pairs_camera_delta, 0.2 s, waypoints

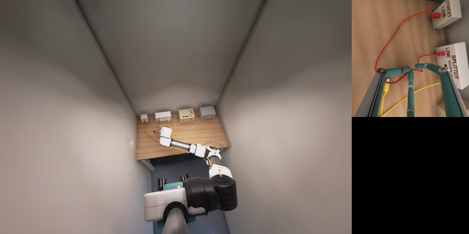R -133 151 1279, -21 12 97, 55 -81 22, 10, tips 0 -5 199, 19 11 199, -6 5 199. Base. Camera 1226, 0 -51 -86

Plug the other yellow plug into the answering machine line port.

position x=-32 y=+12 z=+22 rotation rx=+3.4 ry=-3.1 rz=-2.2 grip=-10 thumb thumb_x=+0 thumb_y=+4 thumb_z=-1 index index_x=+0 index_y=+0 index_z=+0 middle middle_x=+6 middle_y=-5 middle_z=-2 | base forward=+0 left=+0 turn_left=+0.0
